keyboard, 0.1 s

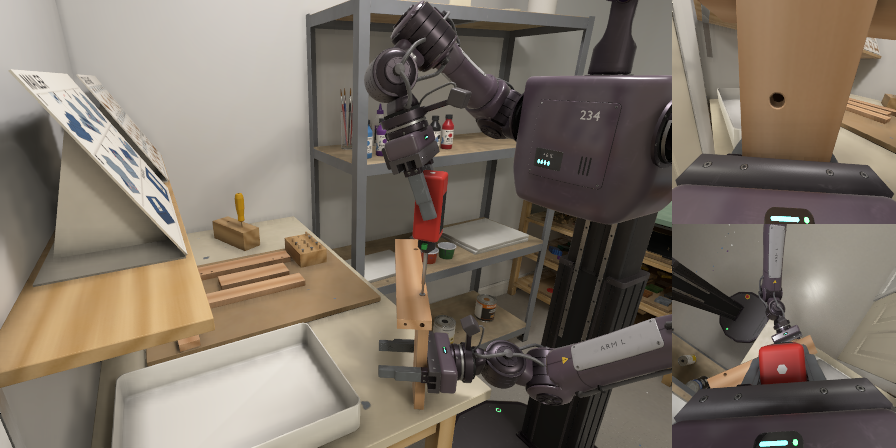R 151 192 575, 34 93 -15, -44 2 -90, 42. L 88 487 572, -99 3 12, 12 -1 99, 59. Base. Camera 574, 0 36 93, 100 1 0

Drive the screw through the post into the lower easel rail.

R> f1 x10 L> x10
